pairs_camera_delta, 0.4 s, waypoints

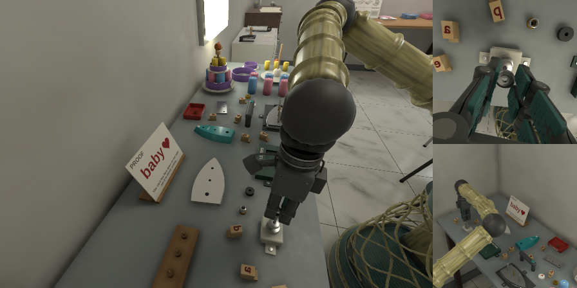R 132 134 406, 1 76 65, 40 -60 70, 21. Camera 1279, -2 -76 -65

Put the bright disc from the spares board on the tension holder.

position x=+1 y=+3 z=+2 rotation rx=+0.0 ry=+0.2 rz=-0.1 grip=-21
